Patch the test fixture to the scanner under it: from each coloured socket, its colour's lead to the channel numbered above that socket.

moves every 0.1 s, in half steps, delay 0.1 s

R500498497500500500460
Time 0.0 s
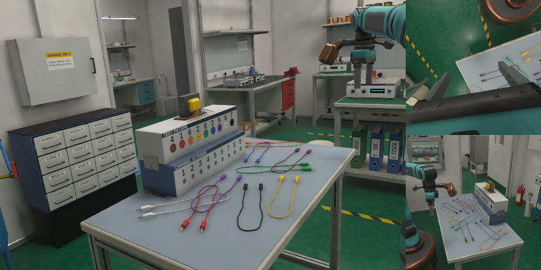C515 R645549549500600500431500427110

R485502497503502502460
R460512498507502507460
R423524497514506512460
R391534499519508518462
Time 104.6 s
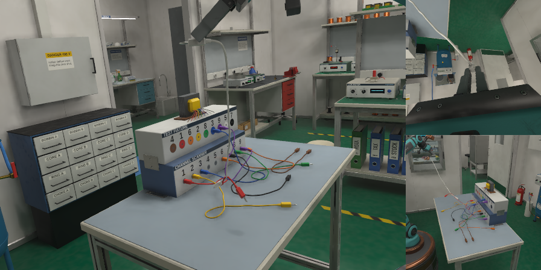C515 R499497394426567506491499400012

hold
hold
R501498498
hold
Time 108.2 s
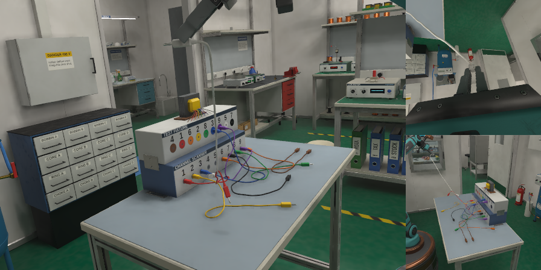C515 R492499381427568508489500401012

R459518422
R461520423
R462518429
R466518437
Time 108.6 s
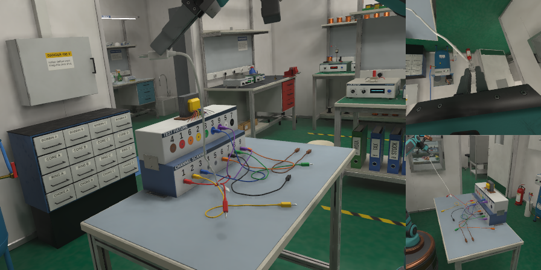C515 R484503367426567508489500401012

R476514451
R484508464
R494502481
hold
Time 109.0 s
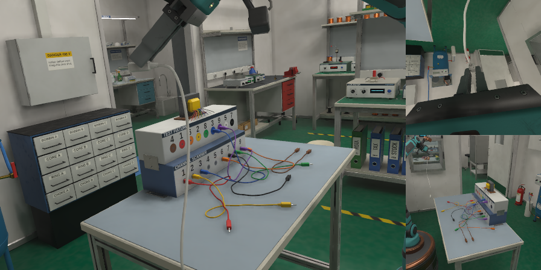C515 R479505358426567508489500401012

hold
hold
hold
hold
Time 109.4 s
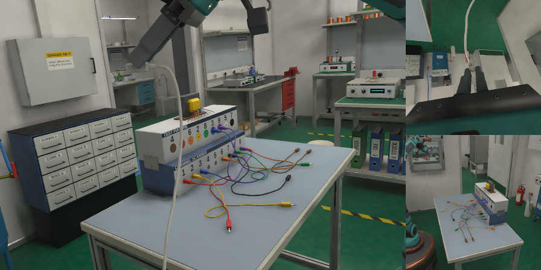C515 R479506358426567508489500401012

hold
hold
R504496501
hold
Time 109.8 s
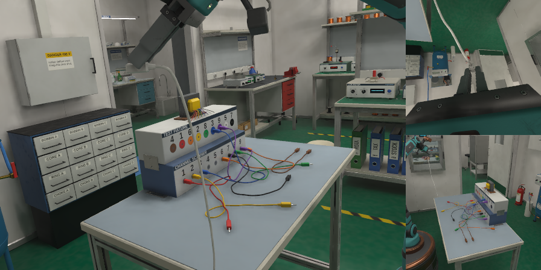C515 R479506358426567508489500401012

hold
hold
hold
hold
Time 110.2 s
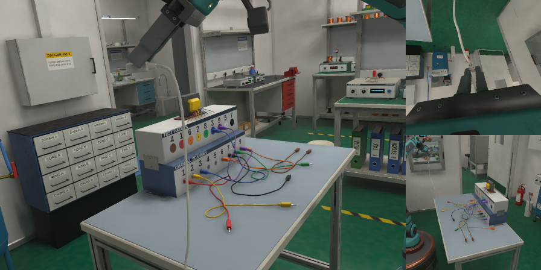C515 R479506358426567508489500401012

hold
hold
hold
hold
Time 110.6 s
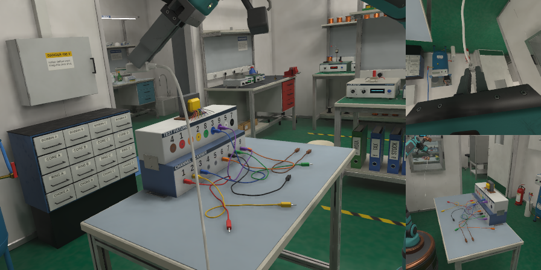C515 R479506358426567508489500401012

hold
hold
hold
hold
